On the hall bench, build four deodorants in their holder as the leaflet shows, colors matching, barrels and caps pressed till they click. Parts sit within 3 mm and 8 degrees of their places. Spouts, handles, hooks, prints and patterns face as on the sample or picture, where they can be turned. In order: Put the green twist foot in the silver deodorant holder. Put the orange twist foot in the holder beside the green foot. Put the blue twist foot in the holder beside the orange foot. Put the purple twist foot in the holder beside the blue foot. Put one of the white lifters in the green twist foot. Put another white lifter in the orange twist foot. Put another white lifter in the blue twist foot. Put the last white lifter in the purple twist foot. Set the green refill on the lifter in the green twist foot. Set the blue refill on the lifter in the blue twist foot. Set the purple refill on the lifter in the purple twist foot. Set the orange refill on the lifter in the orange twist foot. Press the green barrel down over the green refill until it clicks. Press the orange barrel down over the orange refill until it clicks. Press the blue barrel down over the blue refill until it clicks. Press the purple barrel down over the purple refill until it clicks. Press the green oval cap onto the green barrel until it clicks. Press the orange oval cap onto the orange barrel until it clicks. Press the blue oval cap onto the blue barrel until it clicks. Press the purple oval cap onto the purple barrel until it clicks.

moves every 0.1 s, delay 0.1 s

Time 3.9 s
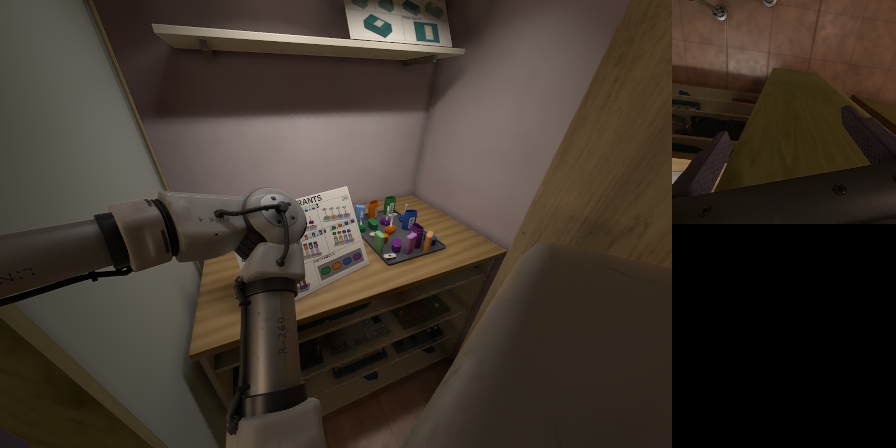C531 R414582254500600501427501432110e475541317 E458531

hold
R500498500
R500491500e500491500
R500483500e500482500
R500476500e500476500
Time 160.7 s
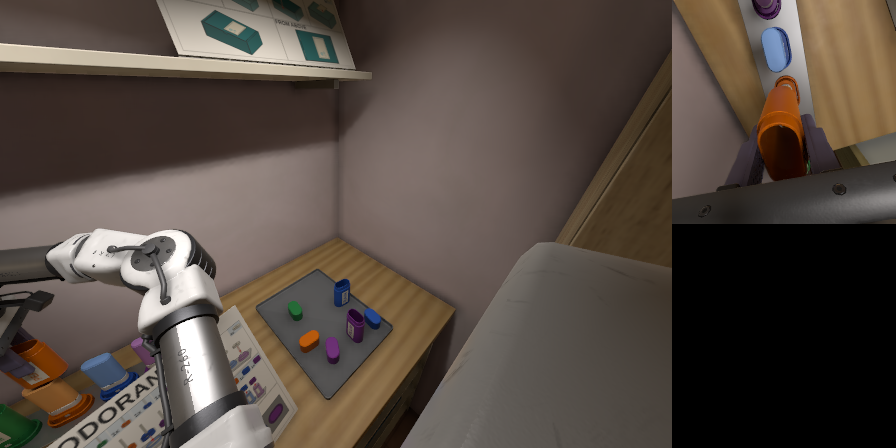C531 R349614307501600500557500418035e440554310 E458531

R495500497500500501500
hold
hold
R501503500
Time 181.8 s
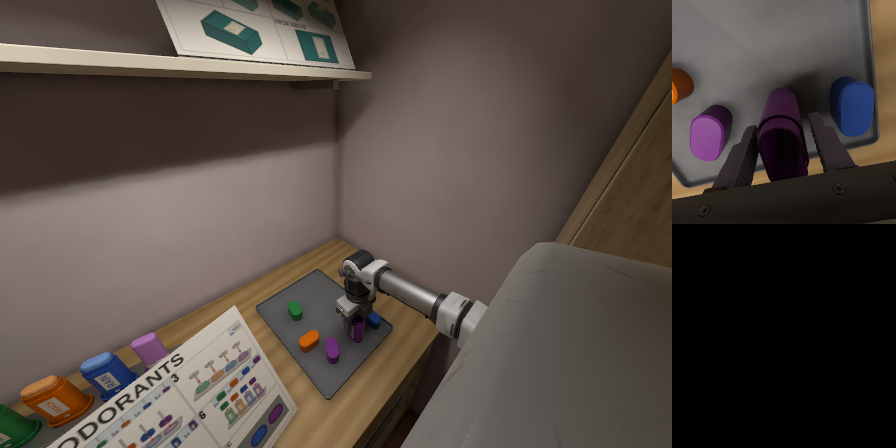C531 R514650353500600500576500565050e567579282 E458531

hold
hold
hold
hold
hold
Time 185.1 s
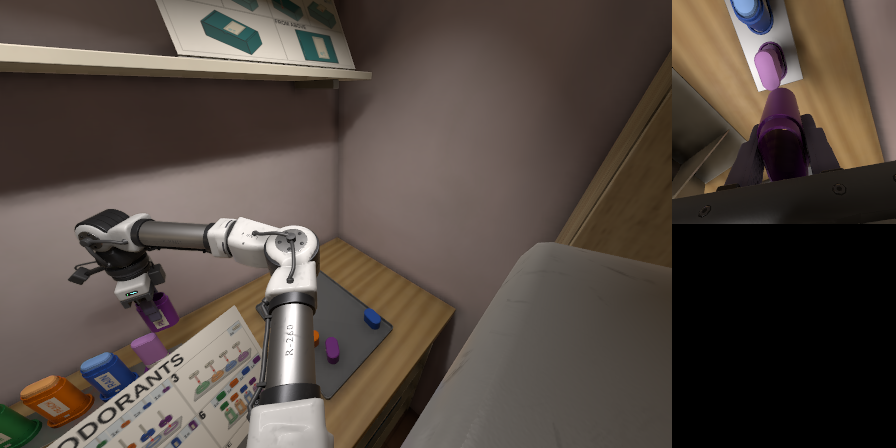C531 R390615335501600500446501584034e481562326 E458531

R481500483500497501500
R492500492
R498500499
hold
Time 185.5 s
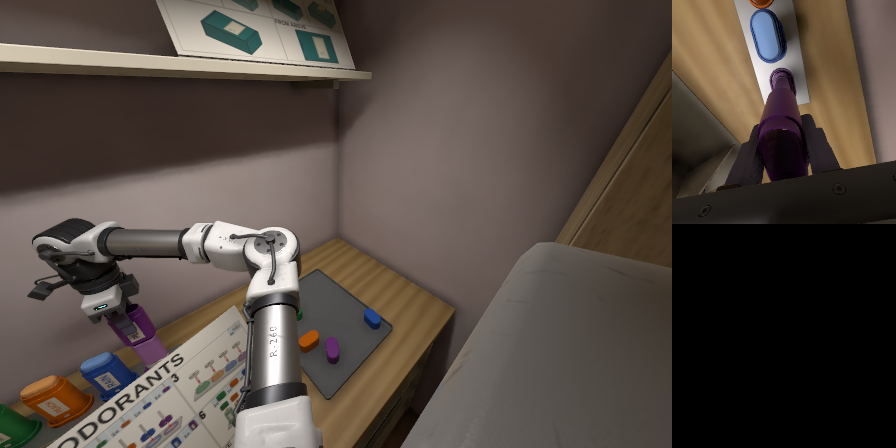C531 R383615329500600500442500582034e472562325 E458531

hold
hold
Re500484496
Re500473493
Re500470491
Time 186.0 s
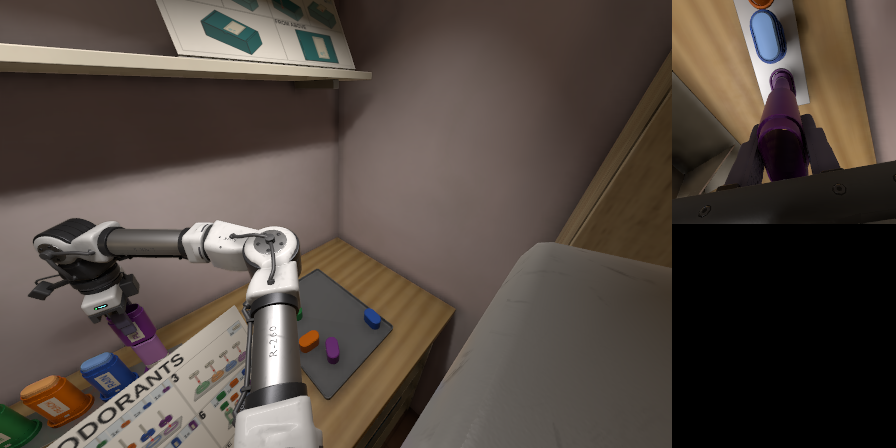C531 R383615329500600499442500582034e472560324 E458531

R500499500e499474491
Re499483493
hold
hold
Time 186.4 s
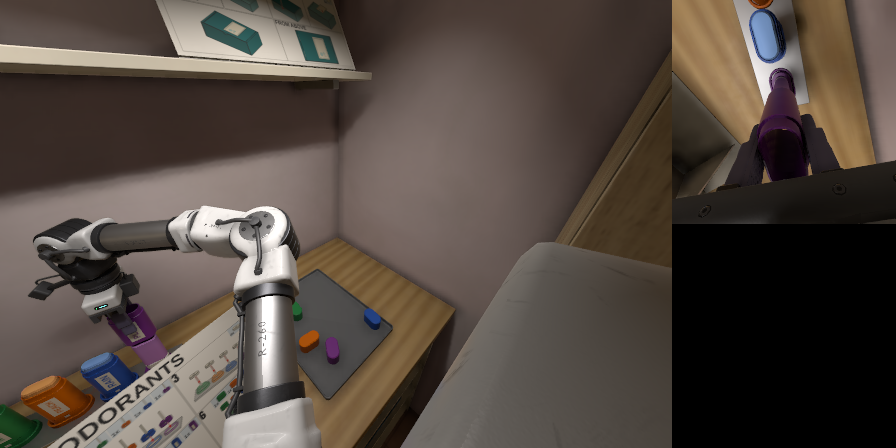C531 R383615329500600500442500582034e472550321 E458531

hold
R500503499
R501507499e502509504
R501510499501499500500e502514506
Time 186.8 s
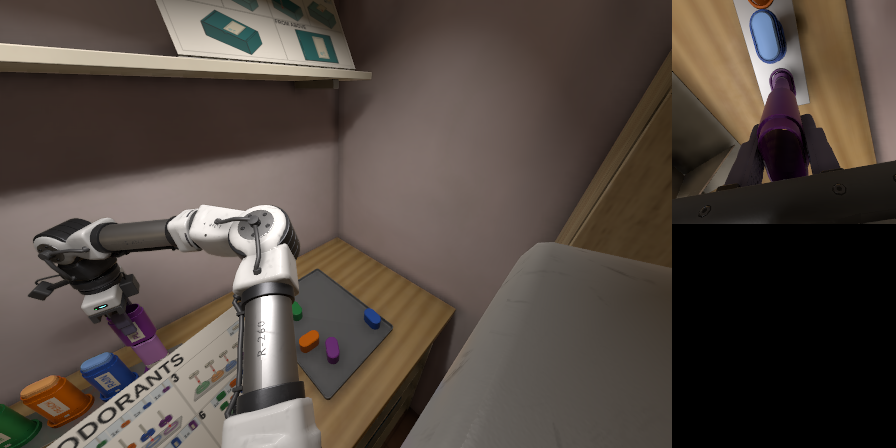C531 R383616329500600499443500582034e472550321 E458531

R501514500e501516506
R500523500500500500500
R500534500
R500540500
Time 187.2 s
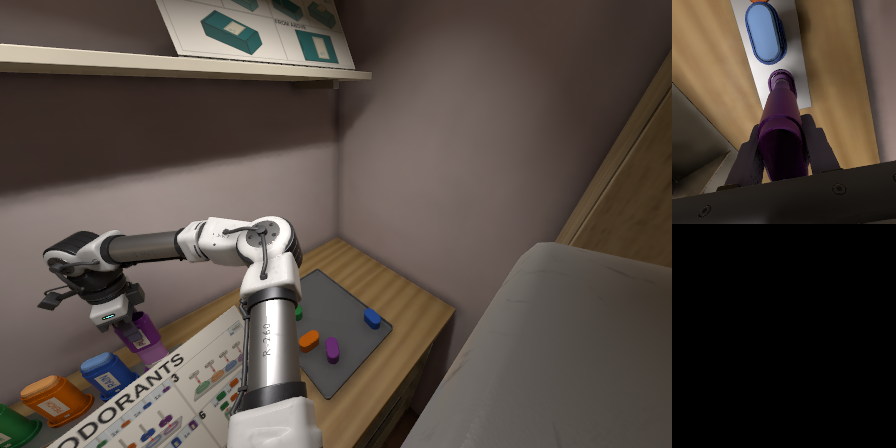C531 R383623329500600500442500582034e472556323 E458531

R500539500
R500530500
R500521500
R500515500
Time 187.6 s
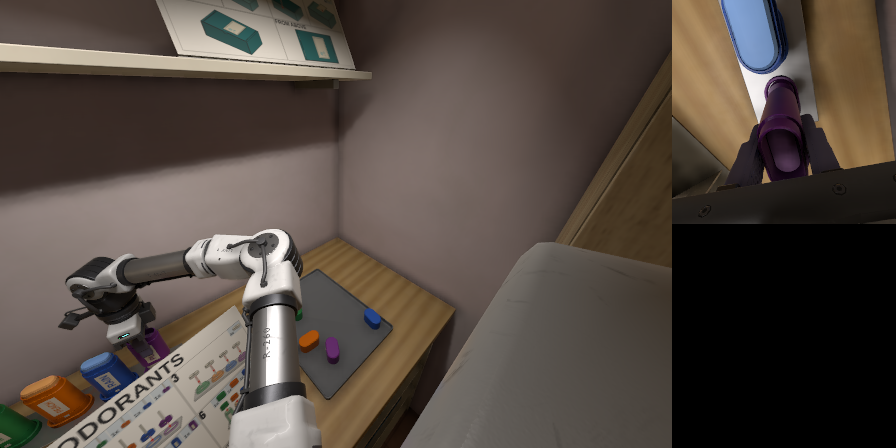C531 R383638329500600500442500582034e472563325 E458531

R500514500
R500513500
R500514500
R500517501
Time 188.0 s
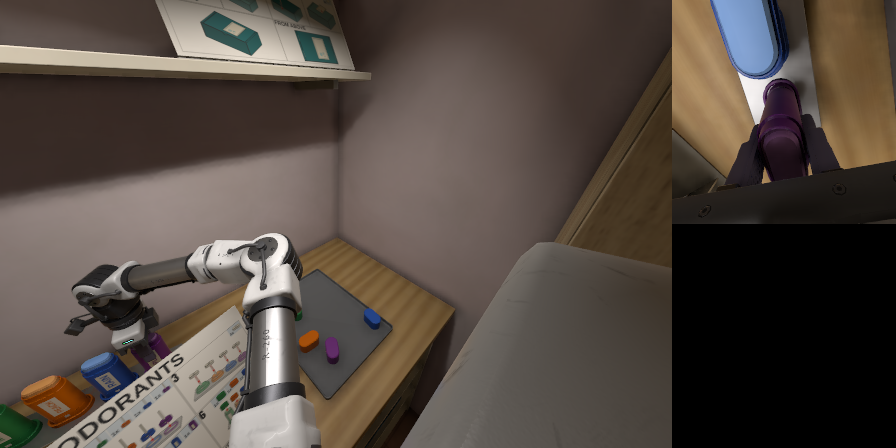C531 R382642329500600500442500582034e471566326 E458531

R500520501
R501522501
R501522501
R500523501
